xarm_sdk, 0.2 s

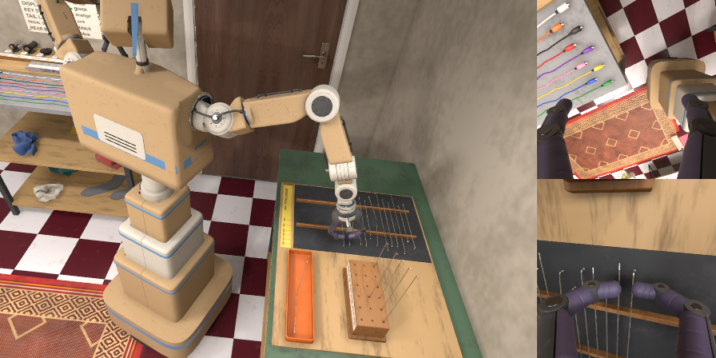R 125 -723 48, 5 -24 -97, -39 89 -24, 10, tips 0 -14 130, 0 13 131. L 349 467 245, 0 0 -100, -1 -100 0, 126, tips 0 75 146, 0 -74 147. Base. Camera -744 -770 1030, 68 28 -68, 46 -88 9
right.set_servo_cartesian([125.4, -723.5, 47.8, -166.3, -2.6, -156.7])
right.set_gripper_position(70)
right.move_thumb(0.0, -13.9, 129.6)
right.move_index(0.0, 13.0, 130.5)
left.set_servo_cartesian([349.0, 467.0, 245.4, 180.0, 0.0, -0.4])
left.set_gripper_position(850)
left.move_thumb(0.0, 74.5, 146.0)
left.move_index(0.0, -74.1, 146.5)
base.move(0.0, 0.0, 0.0)

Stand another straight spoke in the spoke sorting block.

right.set_servo_cartesian([129.9, -719.9, 40.7, -165.9, -0.2, -156.7])
right.set_gripper_position(67)
right.move_thumb(0.0, -14.0, 129.6)
right.move_index(0.0, 13.1, 130.4)
left.set_servo_cartesian([349.0, 466.9, 245.4, 180.0, -0.1, -0.4])
base.move(0.0, 0.1, 0.0)
